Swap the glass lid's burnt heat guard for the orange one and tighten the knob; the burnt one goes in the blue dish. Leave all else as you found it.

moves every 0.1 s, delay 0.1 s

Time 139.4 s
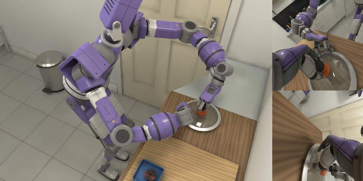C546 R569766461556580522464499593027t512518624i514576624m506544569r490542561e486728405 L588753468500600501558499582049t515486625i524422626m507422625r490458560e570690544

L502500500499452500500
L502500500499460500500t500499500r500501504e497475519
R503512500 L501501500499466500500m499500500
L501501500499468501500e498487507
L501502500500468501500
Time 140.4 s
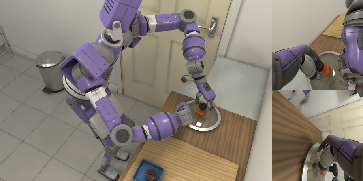C546 R569766461556580522464499593027t512518624i514576624m506544568r490542560e486728405 L587752468499600501425499566048t515485625i524422626m506422625r490460566e568681558

L502501499500446499500e505510459
L502501499500446500500
L502502500501446500500e500510451
L501502500501446500500
L501502500502447500500e495505453
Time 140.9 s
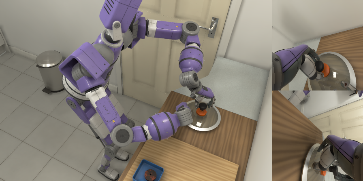C546 R569766461556580522464499593027t512518624i514576624m507544567r490542560e486728405 L588752468500600499404500474048t515485625i524422626m506422625r490460566e570687537

L500502500502446501500e493491452
L501501500501448501500e492481455
L501500499501460501500e492483468
L501500499501474501500e494491479
L502500500500486500500e497494489
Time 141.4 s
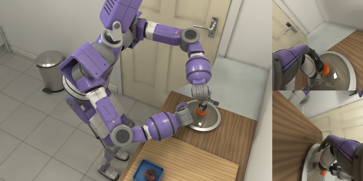C546 R569766461556580522464499593027t512518624i514576624m507544567r490542560e486728405 L588752467500600500456500410048t515485625i524422626m506422625r490460566e567684516

L502501500500494500500
hold
hold
Lt500497500i500504500m500503500
Lt500495500i500506500m500505500
Lt500495500i500506500
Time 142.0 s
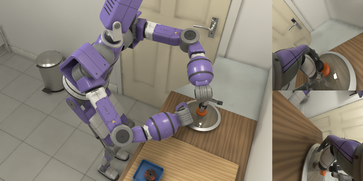C546 R569766461556580522464499593027t512518624i514576624m507544567r490542560e486728405 L588752468500600500465500406047t515485625i524422626m506422625r490460566e566682513

Lt500495500i500507500m500505500
Lt500495500i500502500m500505500
Lt500499500m500505500
Lt500496499i499505499m500501499
Lt501489497i499509498m500504498r500500498
L502501500500502500500t501487497i499509498m500505498r500500497
